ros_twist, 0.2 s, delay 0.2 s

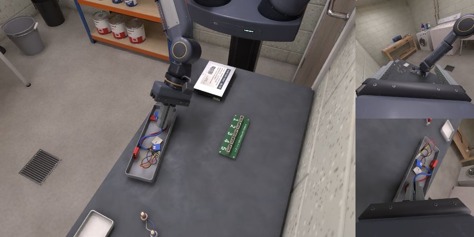R 695 -51 855, 63 -10 -77, 55 -65 53, 4. L 381 139 1229, 78 -60 -17, -61 -66 -43, 110. Camera 1042 213 1469, -50 -30 -81, -44 90 -6

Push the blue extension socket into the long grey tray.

right_twist: {linear: {x: -0.006, y: 0.002, z: 0.012}, angular: {x: 0.00, y: 0.00, z: 0.00}}
right_gripper: {position: 0.021}
left_twist: {linear: {x: 0.000, y: 0.000, z: 0.000}, angular: {x: 0.00, y: 0.00, z: 0.00}}
left_gripper: {position: 0.110}
